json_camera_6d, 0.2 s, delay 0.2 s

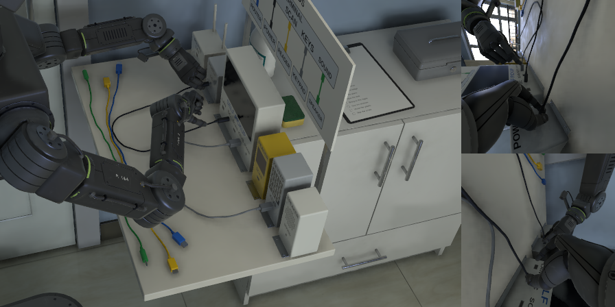R -77 -92 1960, 60 37 71, -33 -70 64, 17, tips 12 19 104, 13 60 105, 5 36 62, -8 34 55, -18 33 50. L -82 -189 2085, 58 36 73, -35 -70 62, 1, tips 15 -30 104, 13 -50 106, 5 -37 54, -8 -36 48, -18 -35 44. Base. Camera 2263, 9 -69 -72
{"right": {"position": [-0.077, -0.092, 1.960], "rotation": [-0.728, 0.616, 0.300, -0.328, -0.697, 0.637], "gripper": 0.017, "thumb": [0.012, 0.019, 0.104], "index": [0.013, 0.060, 0.105], "middle": [0.005, 0.036, 0.062], "ring": [-0.008, 0.034, 0.055], "little": [-0.018, 0.033, 0.050]}, "left": {"position": [-0.082, -0.189, 2.085], "rotation": [-0.736, 0.619, 0.273, -0.353, -0.696, 0.625], "gripper": 0.001, "thumb": [0.015, -0.030, 0.104], "index": [0.013, -0.050, 0.106], "middle": [0.005, -0.037, 0.054], "ring": [-0.008, -0.036, 0.048], "little": [-0.018, -0.035, 0.044]}, "base": [0.000, 0.000, 0.000]}

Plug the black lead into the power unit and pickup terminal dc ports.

{"right": {"position": [-0.077, -0.091, 1.961], "rotation": [-0.728, 0.616, 0.300, -0.328, -0.697, 0.637], "gripper": 0.017, "thumb": [0.012, 0.019, 0.104], "index": [0.013, 0.060, 0.105], "middle": [0.005, 0.037, 0.062], "ring": [-0.008, 0.034, 0.055], "little": [-0.018, 0.033, 0.050]}, "left": {"position": [-0.076, -0.191, 2.088], "rotation": [-0.735, 0.620, 0.274, -0.355, -0.696, 0.625], "gripper": 0.000, "thumb": [0.016, -0.056, 0.091], "index": [0.018, -0.023, 0.093], "middle": [0.005, -0.038, 0.053], "ring": [-0.008, -0.036, 0.048], "little": [-0.018, -0.035, 0.043]}, "base": [0.000, 0.000, 0.000]}
